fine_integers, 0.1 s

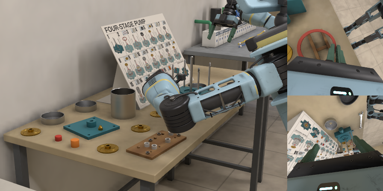R 539 -493 252, 13 53 -84, -97 25 0, 110. L 431 92 46, -38 -55 -75, -83 56 1, 7. Base. Camera -226 1583 638, 48 -82 -30, -87 -50 0
53886,-49262,25184,-16200,20892,4848,11000,43092,9162,4627,11628,-21685,4334,652,0,0,0

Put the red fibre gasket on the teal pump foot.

51010,-49267,20660,-19516,18865,5504,11000,44556,7882,9814,11560,-21713,4334,0,-7,5,-1
